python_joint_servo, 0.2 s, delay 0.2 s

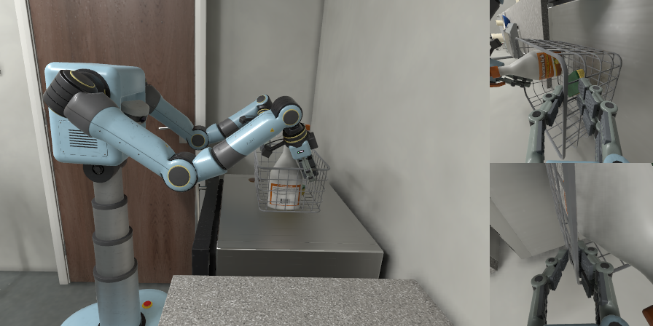R joints 53 4 77 21 -101 13, 685 -209 1040, 44 28 -85, 3 94 33, 9. L joints 48 4 78 62 -110 28, 578 85 1056, 0 -81 -59, 0 59 -81, 19. Torso joints 451. Camera 451 -1063 1340, 4 95 -30, 100 -3 4
right.servo_j([0.933, 0.076, 1.343, 0.366, -1.763, 0.222])
right.gripper.move(0.009)
left.servo_j([0.844, 0.063, 1.362, 1.086, -1.924, 0.493])
left.gripper.move(0.019)
torso.move(0.451)

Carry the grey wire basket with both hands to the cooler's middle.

right.servo_j([0.870, 0.043, 1.360, 0.341, -1.715, 0.231])
right.gripper.move(0.000)
left.servo_j([0.783, 0.096, 1.350, 1.116, -1.886, 0.432])
left.gripper.move(0.000)
